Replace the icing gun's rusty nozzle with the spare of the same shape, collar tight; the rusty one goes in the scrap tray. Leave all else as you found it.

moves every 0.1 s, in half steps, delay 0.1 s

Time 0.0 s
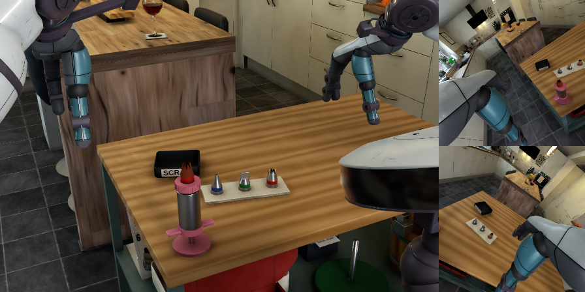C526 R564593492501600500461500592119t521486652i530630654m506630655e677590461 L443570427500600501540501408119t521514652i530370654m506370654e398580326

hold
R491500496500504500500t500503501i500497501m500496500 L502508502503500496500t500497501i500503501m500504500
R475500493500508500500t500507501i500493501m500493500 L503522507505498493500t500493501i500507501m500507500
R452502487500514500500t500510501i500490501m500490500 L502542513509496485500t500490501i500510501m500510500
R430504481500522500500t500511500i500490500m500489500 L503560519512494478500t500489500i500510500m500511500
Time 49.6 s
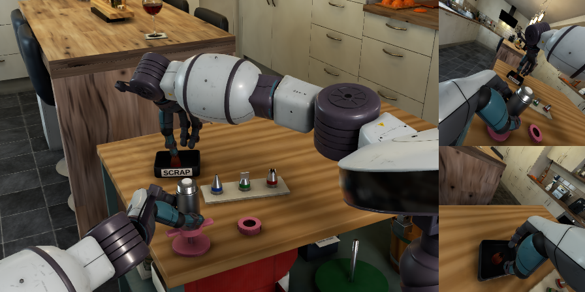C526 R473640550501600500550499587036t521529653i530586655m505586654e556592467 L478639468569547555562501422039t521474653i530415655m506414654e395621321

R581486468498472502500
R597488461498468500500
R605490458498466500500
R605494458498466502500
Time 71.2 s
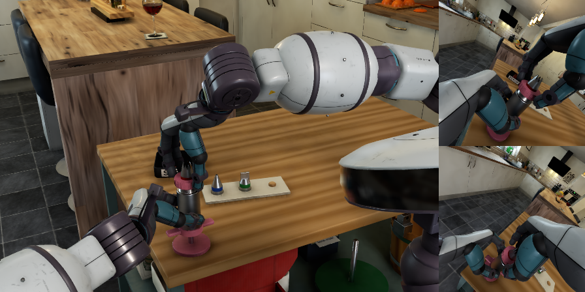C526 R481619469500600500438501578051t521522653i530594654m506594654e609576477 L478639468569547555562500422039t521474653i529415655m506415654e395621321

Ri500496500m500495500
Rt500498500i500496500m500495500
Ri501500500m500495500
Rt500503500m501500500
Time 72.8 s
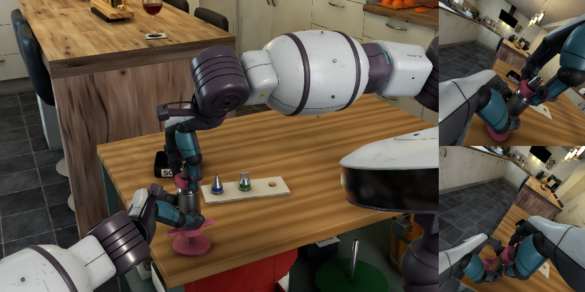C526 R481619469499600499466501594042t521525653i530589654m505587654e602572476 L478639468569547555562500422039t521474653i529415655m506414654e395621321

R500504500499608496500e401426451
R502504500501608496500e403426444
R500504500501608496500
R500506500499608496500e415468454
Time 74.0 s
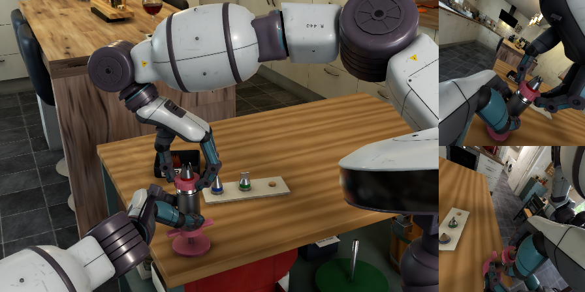C526 R482618469499600501594501466042t522525653i531589654m505587654e561549452 L478639468569547555562500422039t521475653i530416654m506415654e395621321

R500506498498608502500
R500506498498606502500e572530552
R500504498498602502500e595558572
R500504500496598501500e601564571
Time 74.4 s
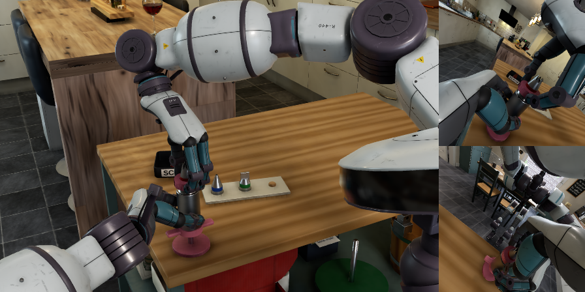C526 R482619468500600502545502411042t521525653i531588654m506587654e569552458 L478639468569547555562500422039t521475653i530416654m506415654e395621321

R500504502495590503500t501511498i499495499m500497499e602546553
R498502498497572504500t500504500i500498500m500499500
R498502498497552504500t500499500i500501500m500501500
R498502498498532502500
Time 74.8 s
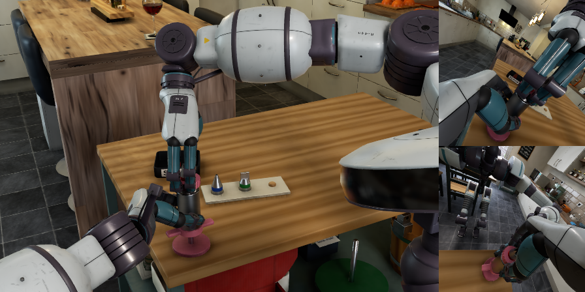C526 R483619468501600501485502401043t520524653i530588654m506588654e587560469 L478639468569547555562500422039t521475653i530416654m506415654e395621321

R500502500498518502500i500501500m500501500
R500502502500508502500t501500500i500501500m500501500
Rt501498500i500503500m500503500
Rt501494500i500507500m500508500
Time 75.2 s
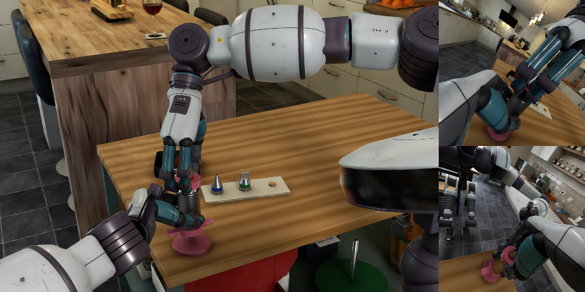C526 R482619468501600501470501405046t520522653i531590654m506589654e592559469 L478639468569547555562500422039t521475653i530416654m506415654e395621321

Rt501493500i499508500m500509500
Rt501496500i499505500
Rt501500500
R500500500500494500500
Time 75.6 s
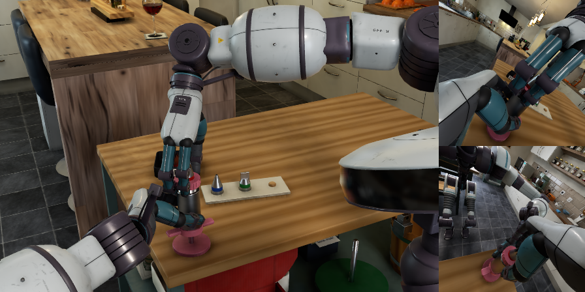C526 R482619468500600501470501405061t521516653i530598654m506598655e592559469 L478639468569547555562500422039t521475653i530416654m506415654e395621321

R500500500500476500500t500501500
R500500500500450500500
R500502500500418500500
R498504500500396500500
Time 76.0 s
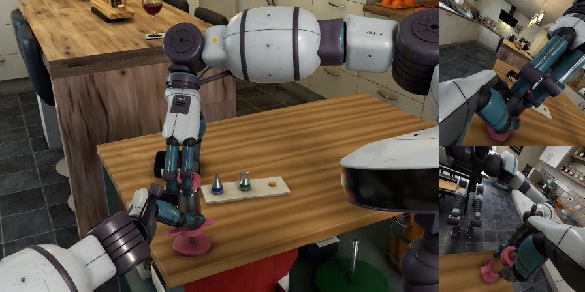C526 R483619468500600501486501401060t521517653i530598654m506599655e588561469 L478639468569547555562500422039t521475653i530416654m506415654e395621321

R498504502500386498500e399518475
R498502502502388498500e409490463
R498500498504398499500e424436439
R498500498505408497500e441410424
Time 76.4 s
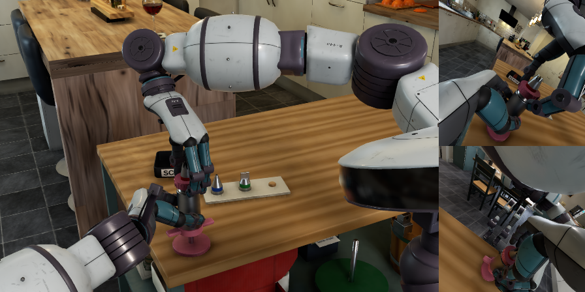C526 R482620469498600499558500419060t521517653i530598654m506599655e570565465 L478639468569547555562500422039t521475653i530416654m506415654e395621322

R500496500504406499500e453410426
R500500502502396498500e475440449
R500500502502386498500
R500500502504384499500e523466488
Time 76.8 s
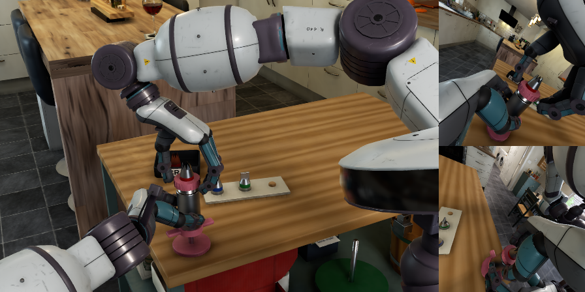C526 R482619469499600499597501474060t521517653i530598654m506599655e561549452 L478639468569547555562500422039t521475653i530416654m506415654e395621321

R500498502504384501500
R498498500502384500500e558468505
R498498500502384500500
R498498500502384502500e589502537
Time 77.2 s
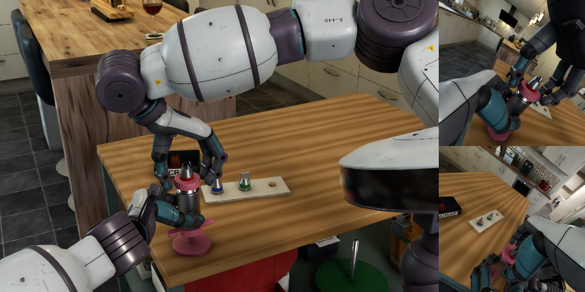C526 R482620469500600499590501544060t521517653i530598654m506599655e568544452 L478639468569547555562500422039t521475653i530416654m506415654e395621321

R498498500502384502500e605536562
R500500500502384502500e613560572
R502498502501384504500t500504500i500497500m500496500
R502498500499384504500t500505500i500496500m500495500
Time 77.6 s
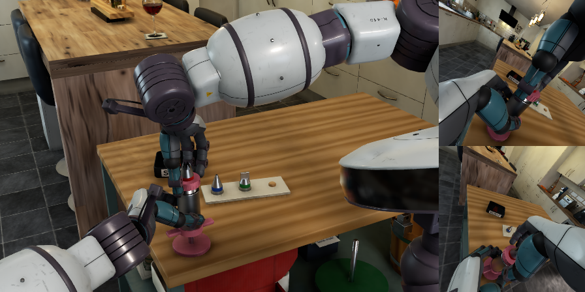C526 R481619469501600499529500596060t521517653i530598654m506599655e587549462 L478639468569547555562500422039t521475653i530416654m506415654e395621321

R500496498501394504500t500505500i500495500m500495500e607572548
R500500498501412504500t500504500i500496500m500495500e585586546
R500502500500440502500t500504500i500496500m500495500
R502500502500470502500t500504500i500496500m500495500
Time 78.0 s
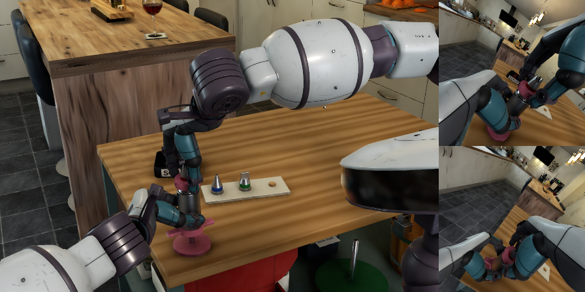C526 R481619468501600500448500586049t522522653i530593654m506593655e607562472 L478639468569547555562501422039t521475653i530416654m506415654e395621321

Rt499499500i500496500m500495500
Ri500496500m500495500
Rt499504499i500499500m500499499
R500502502498514500500t500511498i500498499m500499499
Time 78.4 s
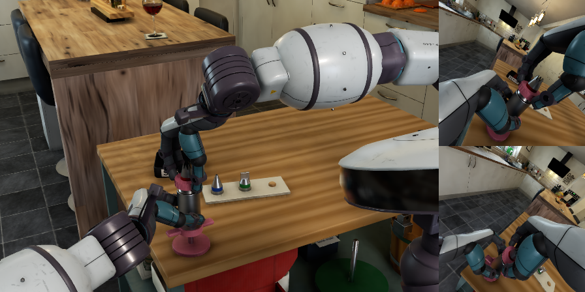C526 R481619468500600500438500578046t522522654i530589654m506588655e610566474 L478639468569547555562500422039t521475653i530416654m506415653e395621321

R500502500498538500500t500516498i500495499m500498499 Lm501510498
R500502500500564500500i500493499m500496499
R500502502500588500500t501514498m500495499
R500502502498602498500i500492499e400458469
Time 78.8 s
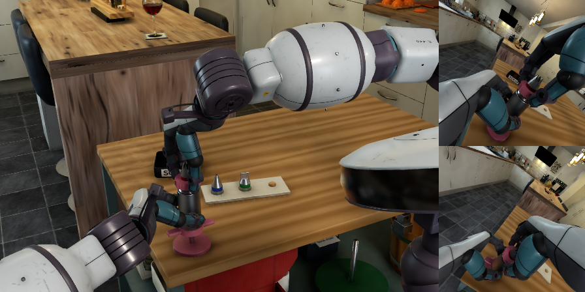C526 R481620469500600499458500591043t522525653i530589654m506589654e605563472 L478639468569547555562500422039t521475653i530416654m506415654e395621322

R500504502499606496500
R500504502501606496500
R502504500501608496500e400490469
R504504501499608496500e408476459
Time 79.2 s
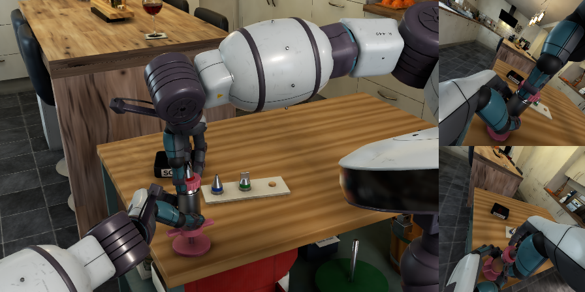C526 R481619469499600499530501595043t522525653i530588655m506589654e585557466 L478639468569547555562500422039t521475653i530416654m506415654e395621321

R502504500499606496500e417472454
R502506498499606496500e425470452
R502506498498606498500e436468452
R502506500498606498500e447476458
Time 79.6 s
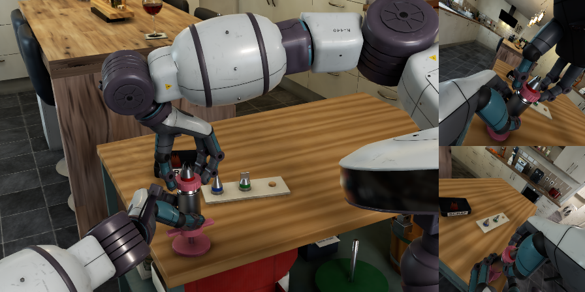C526 R482619469499600500587501548043t522525653i530588654m506588654e569552458 L478639468569547555562500422039t521475653i530416654m506415654e395621321

R502506498498606500500e460492474
R502506500498608500500
R502506500496608499500
R502506500496606499500e513516519
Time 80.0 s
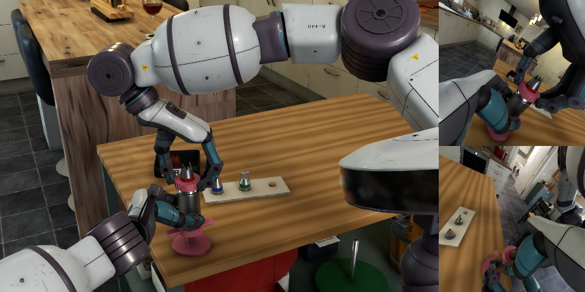C526 R482619469499600502597501475043t522525653i530588655m506588654e561549452 L478639468569547555562501422039t521475653i530416654m506415654e395621321

R500506498496604501500
R498504498498604502500e557524543
R500506498498604502500e585554568
R502506502496602501500e603562572
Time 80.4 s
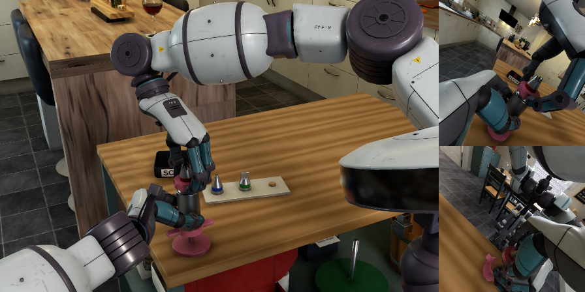C526 R482619469500600502554501416043t522525653i530588655m506588655e567552457 L478639468569547555562500422039t521475653i530416654m506415654e395621321

R502504502495596503500e605554562
R498502500497582504500t501508499i499496499m500497499
R496502497497562504500t500501500i500499500m500499500
R496502499497542504500t500499500i500501500m500501500
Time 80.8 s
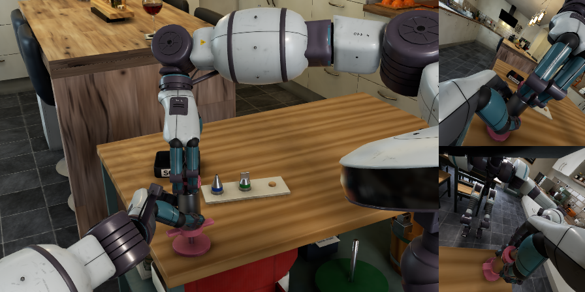C526 R483620469501600501491501400043t522525653i530588654m506588654e585560468 L478639468569547555562500422039t521475653i530416654m506415654e395620321

R498502502499526504500 Lt504467491i499520494m500510497
R500502502500504502500t500499500i500501500m500501500
R502502502500476502500i500501500m500502500
R500502500500444500500t500496500i500505500m500505500
